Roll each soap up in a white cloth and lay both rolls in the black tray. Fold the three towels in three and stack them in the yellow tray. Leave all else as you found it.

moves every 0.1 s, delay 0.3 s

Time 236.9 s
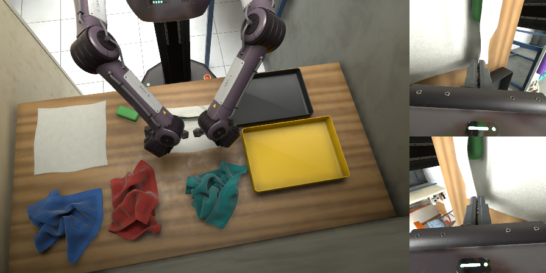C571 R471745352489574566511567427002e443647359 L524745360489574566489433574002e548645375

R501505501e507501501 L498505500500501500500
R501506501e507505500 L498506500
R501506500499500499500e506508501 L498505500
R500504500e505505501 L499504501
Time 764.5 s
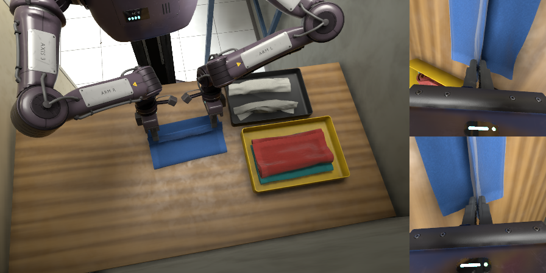C571 R470741332512589455523454414004e426639312 L522742346512589455478546586004e584643379

R499503501499500500500
L499500501499500500500
hold
hold
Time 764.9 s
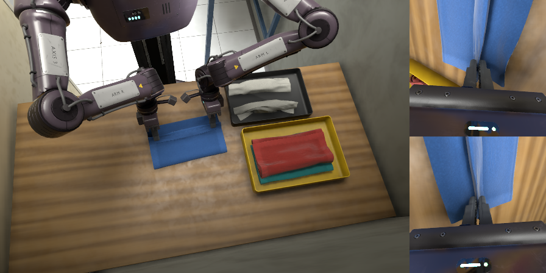C571 R470746334512587452522451416004e429642313 L522747347513587452478549584004e582643376

hold
hold
R499500500 L499500500
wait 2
R499500501500500500520 L499500500500500500520
hold
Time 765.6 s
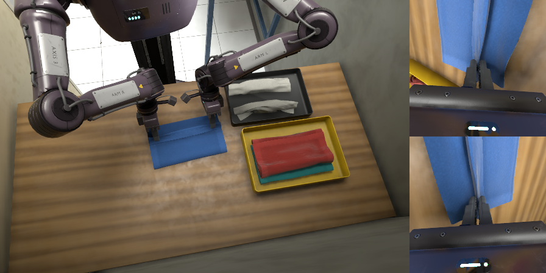C571 R470747333512587452522450416004e429643313 L521747347512587452478550584004e582643376

hold
hold
hold
R499499501
hold
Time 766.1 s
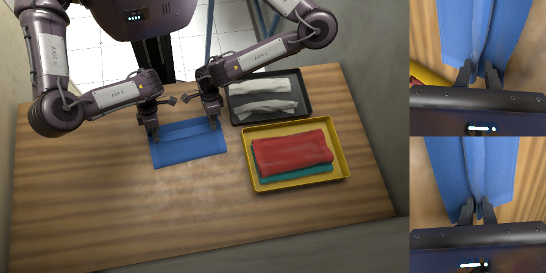C571 R469747333512587452522451416024e429643313 L521747347512587452478550584024e582643376

hold
R499499501500500500506 L499499501500500500506
R499498502501500500500 L498498502501500500500
R499496504502500500500 L498496504503500500500
R498493506505500501500 L497493507505500501500
R498490509507500502500 L497490509507500502500
